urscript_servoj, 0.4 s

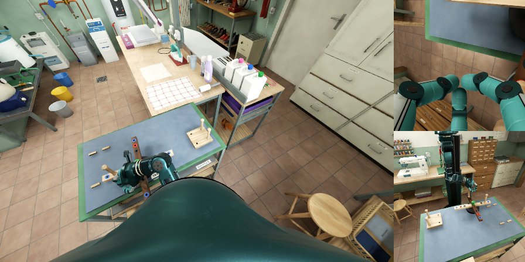R joints -29 -4 128 66 -79 140, 256 313 174, -19 58 -79, -6 -81 -58, 5, tips 0 -9 152, 10 6 152, -10 6 152. Torso joints 758. Base. Camera 103 -3 793, 57 -3 -82, -5 -100 0
servoj([-0.5115, -0.0707, 2.2310, 1.1472, -1.3866, 2.4461])
rq_move(247)
set_thumb([0.000, -0.009, 0.152])
set_index([0.010, 0.006, 0.152])
set_middle([-0.010, 0.006, 0.152])
set_torso([0.758])
set_base([0.000, 0.000, 0.0000])

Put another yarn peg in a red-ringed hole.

servoj([-0.4835, -0.0644, 2.2506, 1.1723, -1.4190, 2.4557])
rq_move(212)
set_thumb([0.000, -0.024, 0.153])
set_index([0.020, 0.012, 0.153])
set_middle([-0.020, 0.012, 0.152])
set_base([0.000, 0.000, -0.0001])
